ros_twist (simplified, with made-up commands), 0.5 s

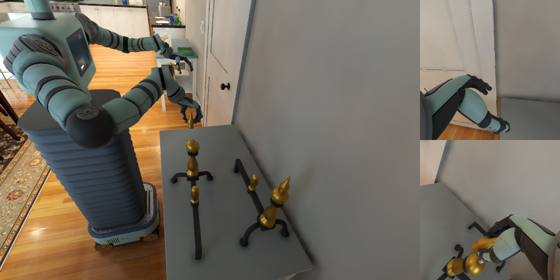R 456 -241 1121, -1 0 -100, 100 -6 -1, 23, tips 13 20 105, 18 56 106, 4 56 106. L 500 201 1158, 32 -56 -76, -87 -50 0, 69, tips 13 1 104, 18 -81 106, 3 -80 106. Base. Camera 350 -865 1552, 22 73 -64, 97 -24 6

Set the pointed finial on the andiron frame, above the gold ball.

right_twist: {linear: {x: -0.003, y: -0.158, z: -0.033}, angular: {x: 0.00, y: 0.00, z: 0.10}}
right_gripper: {position: 0.009}
right_thumb: {thumb_x: 0.000, thumb_y: 0.000, thumb_z: 0.000}
right_index: {index_x: 0.000, index_y: 0.000, index_z: 0.000}
right_middle: {middle_x: 0.000, middle_y: 0.000, middle_z: 0.000}
left_twist: {linear: {x: 0.000, y: -0.001, z: 0.000}, angular: {x: 0.00, y: 0.00, z: 0.00}}
left_gripper: {position: 0.070}
left_thumb: {thumb_x: 0.000, thumb_y: 0.000, thumb_z: 0.000}
left_index: {index_x: 0.000, index_y: 0.000, index_z: 0.000}
left_middle: {middle_x: 0.000, middle_y: 0.000, middle_z: 0.000}
cmd_vel: {linear: {x: 0.000, y: 0.000}, angular: {z: 0.000}}
